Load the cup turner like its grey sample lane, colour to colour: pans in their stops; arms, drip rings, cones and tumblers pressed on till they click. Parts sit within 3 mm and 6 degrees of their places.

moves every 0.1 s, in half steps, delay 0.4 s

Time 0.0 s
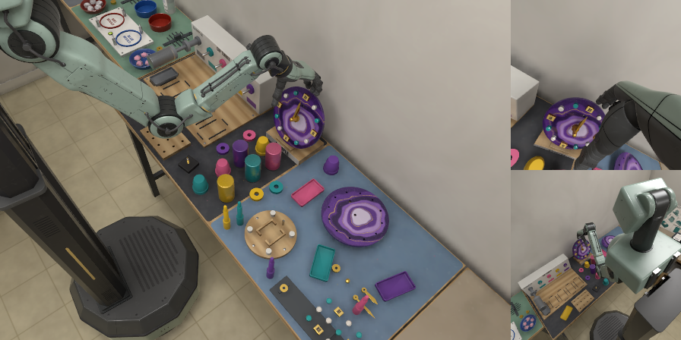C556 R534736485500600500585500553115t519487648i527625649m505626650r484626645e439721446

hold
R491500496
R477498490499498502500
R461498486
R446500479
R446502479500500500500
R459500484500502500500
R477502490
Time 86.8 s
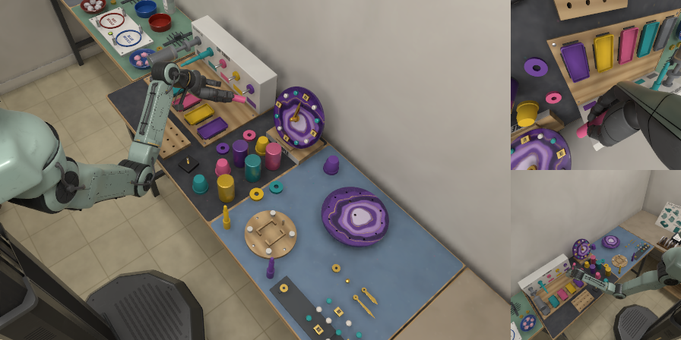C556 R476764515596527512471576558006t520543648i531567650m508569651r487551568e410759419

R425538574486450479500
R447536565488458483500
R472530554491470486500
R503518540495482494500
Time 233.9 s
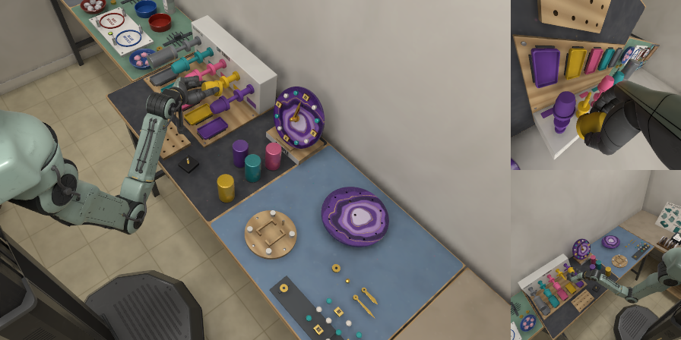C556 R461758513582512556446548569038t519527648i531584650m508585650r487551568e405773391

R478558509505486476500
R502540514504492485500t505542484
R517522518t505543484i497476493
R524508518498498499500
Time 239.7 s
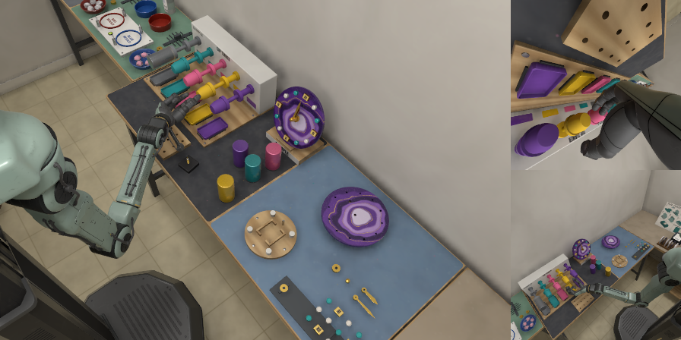C556 R446770513569492572446560559069t519512649i531600650m508601650r487548579e399776377

R606464465483524550500
R614476461483526550500
R615486456485526546500
R612494451486526545500
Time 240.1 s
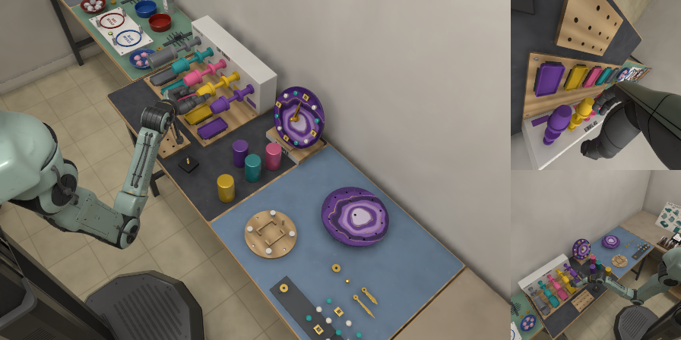C556 R459757504575523561436548560069t519512649i531600650m508601650r487548579e408773390

R608502446489528544500
R604508441492530544500
R599516437493532542500
R593524432494532541500
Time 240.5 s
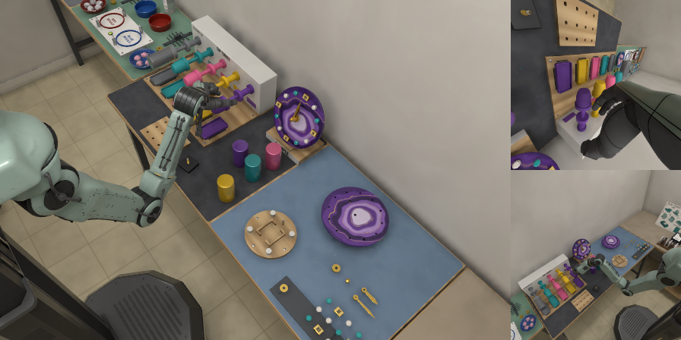C556 R484755494571556543434531568069t519512649i531600650m508601650r487548579e427764401

R588532429496534542500
R575540433498532539500
R558548443500528533500
R537546460500520523500
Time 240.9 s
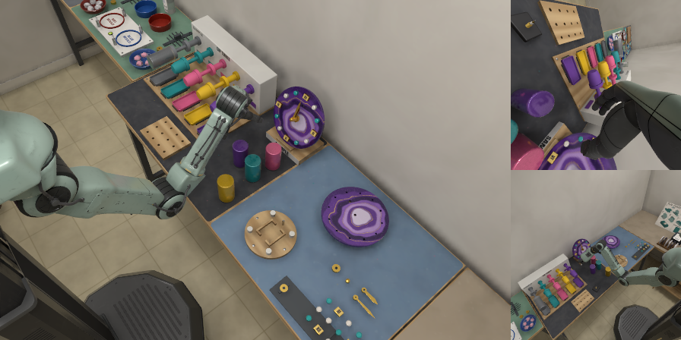C556 R506758480555580524443514581069t519512649i531600650m508601650r487548579e444757399

R514542481500510510500
R501528496
R500512500
R500502500500500500500
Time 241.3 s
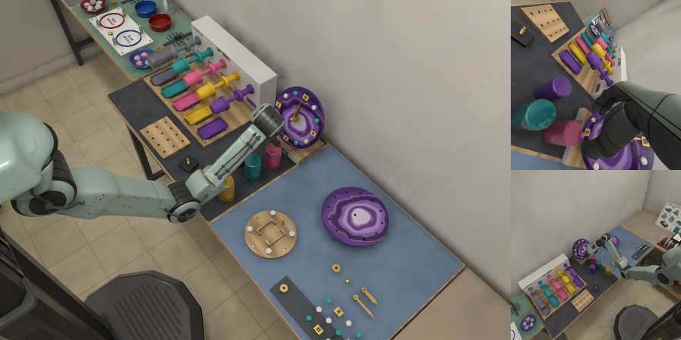C556 R519767466536592514459502591069t519512649i531600650m508601650r487548579e451754394

R500500500
hold
hold
R500512500
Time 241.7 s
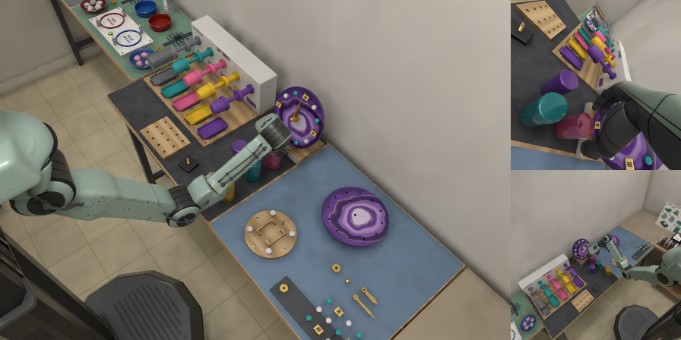C556 R521774464532594513463500593069t519512649i531600650m508601650r487548579e451755392

R500528500498500499500
R498544499
R497550500
R499542502
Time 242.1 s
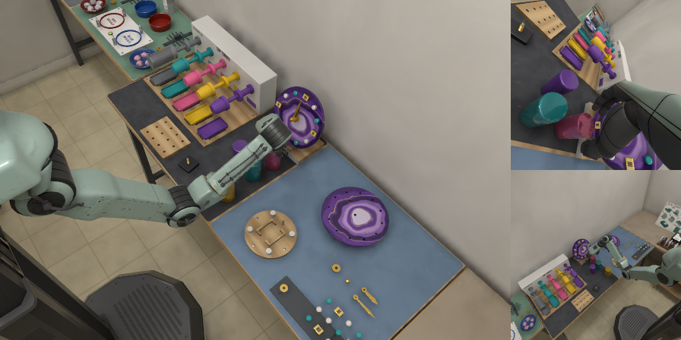C556 R521774464532594513463500593069t519512649i531600650m508601650r487548579e450756392

R500526500500500500500
R498514499
hold
hold
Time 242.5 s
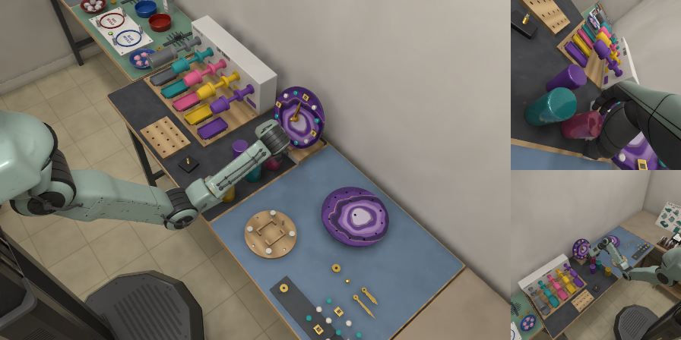C556 R520783464532594512463501593069t519512649i531600650m508601650r487548579e448758391

hold
Rt500501500i500499500m500498500
Rt500505500i500495500m500495500
Rt500508500i500492500m500492500
